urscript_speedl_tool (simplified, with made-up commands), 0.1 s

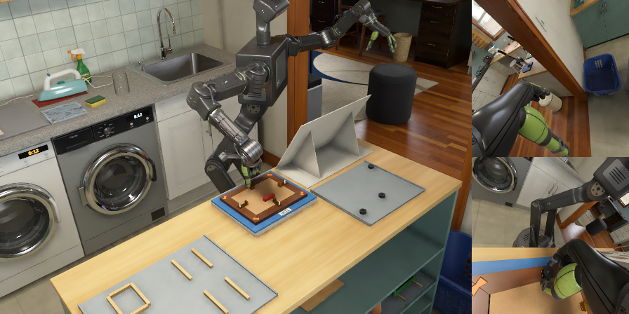R -10 999 1515, 0 100 -1, -3 1 100, 14, tips 15 27 124, 15 68 126, 7 43 69, -10 39 62, -22 40 57. L 661 730 2213, 0 100 0, -94 0 34, 96, tips 15 12 123, 21 -106 124, 4 -106 125, -13 -107 122, -28 -104 102. Base. Camera 1061, -3 50 86, 100 6 0

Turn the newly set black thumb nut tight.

right: speedl(in_tool([-0.004, 0.007, -0.001, 0.08, -0.05, -0.04]), a=5)
right: rq_move(218)
right: set_thumb([0.000, 0.000, 0.000])
right: set_index([0.000, 0.000, 0.000])
right: set_middle([0.000, -0.001, 0.013])
right: set_ring([0.000, 0.000, 0.000])
right: set_little([-0.002, 0.000, 0.012])
left: speedl(in_tool([0.000, 0.000, 0.000, 0.00, 0.00, 0.00]), a=5)
left: rq_move(0)
left: set_thumb([0.000, 0.000, 0.000])
left: set_index([0.000, 0.000, 0.000])
left: set_middle([0.000, 0.000, 0.000])
left: set_ring([0.000, 0.000, 0.000])
left: set_little([0.000, 0.000, 0.000])
set_base([0.000, 0.000, 0.00])
